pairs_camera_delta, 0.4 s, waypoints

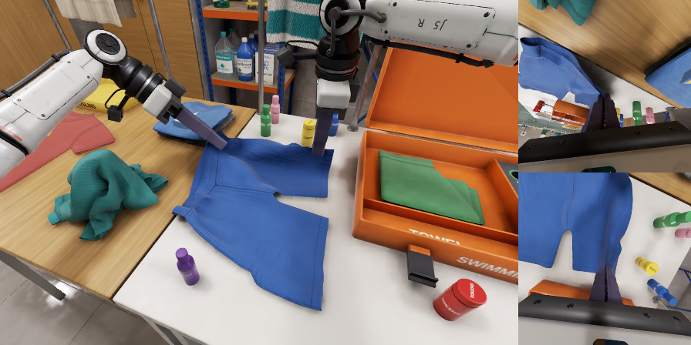R 129 -53 518, 2 68 73, 17 -72 67, 2. L -90 -69 539, 69 53 49, -28 -44 86, 3. Base. Head -5 42. Camera 1177, 0 -74 -67

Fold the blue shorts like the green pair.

R: position x=-2 y=+0 z=-40 rotation rx=+1.4 ry=+1.7 rz=+0.7 grip=-2 | L: position x=-7 y=-1 z=-23 rotation rx=+8.3 ry=+8.3 rz=+4.7 grip=-3 | base forward=+0 left=+0 turn_left=+0.0
